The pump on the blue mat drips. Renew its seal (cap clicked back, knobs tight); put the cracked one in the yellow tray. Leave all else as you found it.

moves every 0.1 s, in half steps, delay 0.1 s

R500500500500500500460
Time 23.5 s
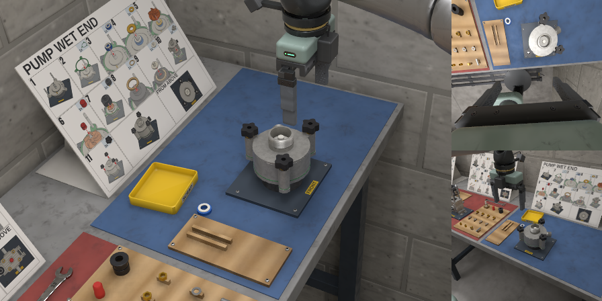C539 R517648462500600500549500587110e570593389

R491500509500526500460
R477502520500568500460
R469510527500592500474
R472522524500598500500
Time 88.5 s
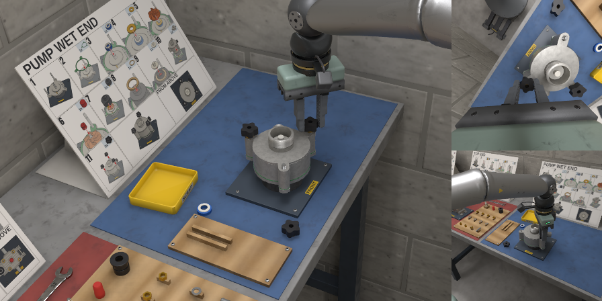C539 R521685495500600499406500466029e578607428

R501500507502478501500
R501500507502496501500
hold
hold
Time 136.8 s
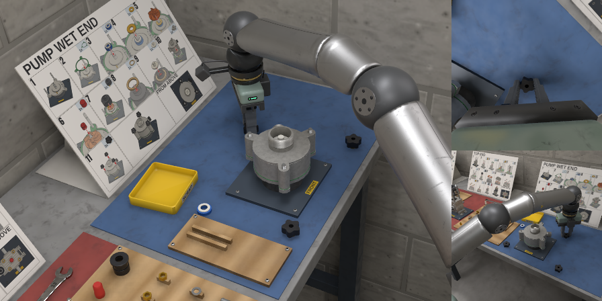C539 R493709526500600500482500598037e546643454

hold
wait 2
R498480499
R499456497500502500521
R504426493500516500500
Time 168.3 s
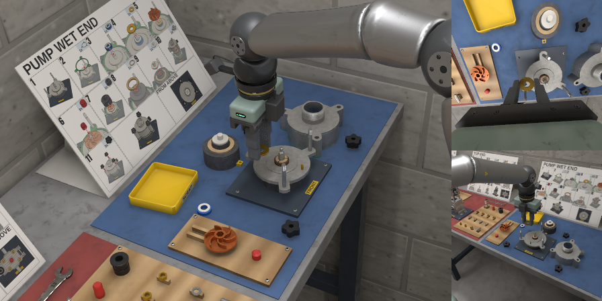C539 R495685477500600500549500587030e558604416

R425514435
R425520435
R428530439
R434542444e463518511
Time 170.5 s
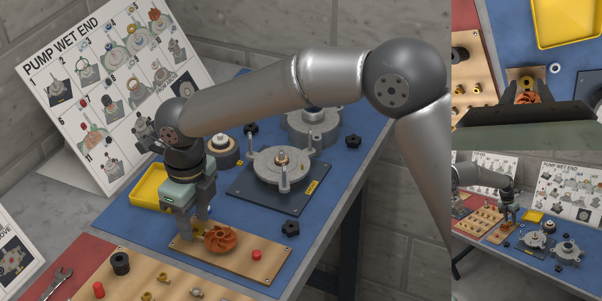C539 R467704452500600500549500587043e543610417

R535426529
R550442543
R562460554
R569474559
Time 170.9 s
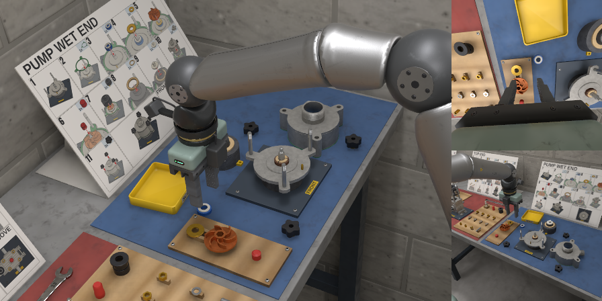C539 R474689458500600500549500587043e549605414

R572488561
R572496561
R572500561
R571502563
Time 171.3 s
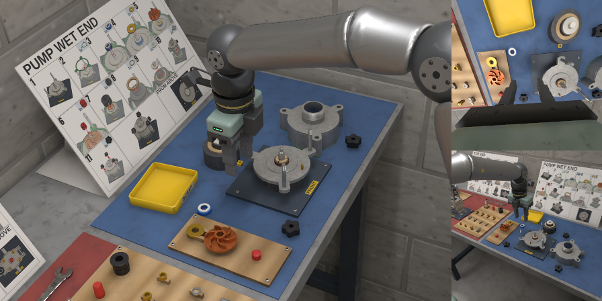C539 R490685472500600500549500587043e556604415

R567508558
R558518549e522506522
R539534533
R519544516
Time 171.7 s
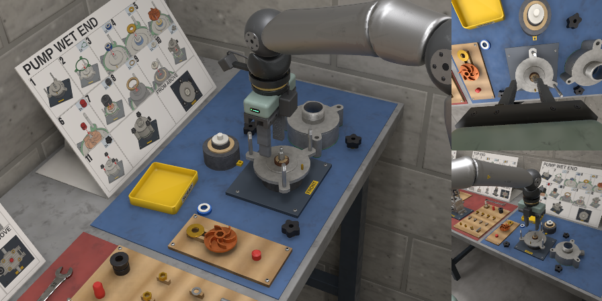C539 R504687484500600500549500587043e562604418

R506530505
hold
hold
R498500499
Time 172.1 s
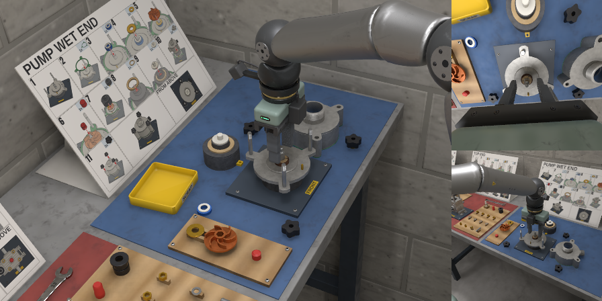C539 R507693487500600500549500587043e562605421

hold
hold
R500516500
R500528500
R500524500
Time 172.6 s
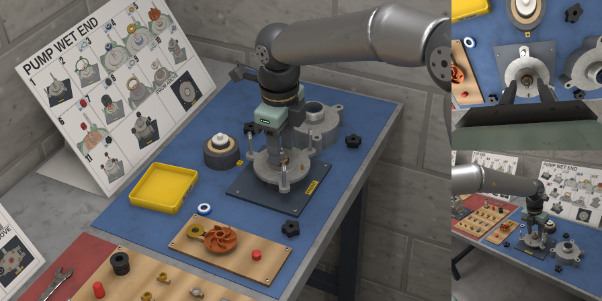C539 R507696487500600500549500587043e562606421

R500510500
hold
hold
R500500500500500500460
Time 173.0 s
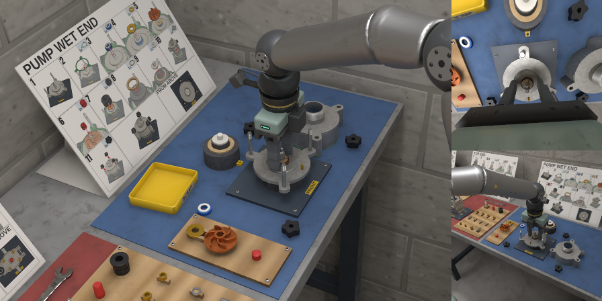C539 R507698487500600500549500587043e561606422

R500500500500500500460
R500500500500500500472
hold
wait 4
R500480500
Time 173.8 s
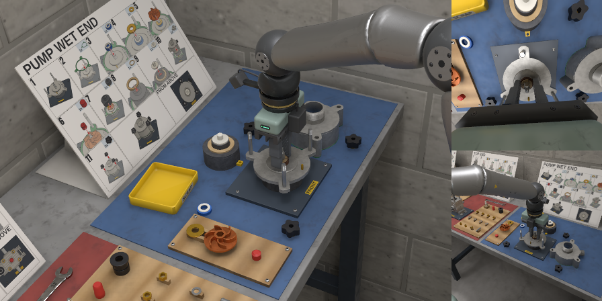C539 R507698487500600500549500587026e561606422

R500458500
R500448500
R496452500
R470464498
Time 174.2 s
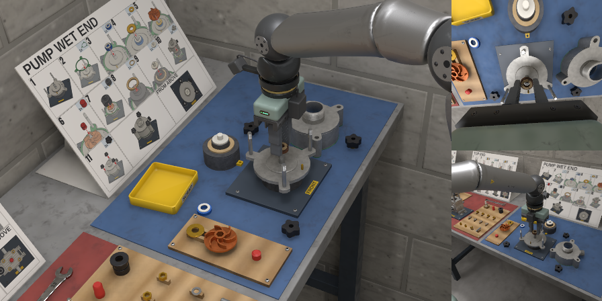C539 R507689487500600500549500587026e562605420

R439476496
R412490496
R397498495
R391504494
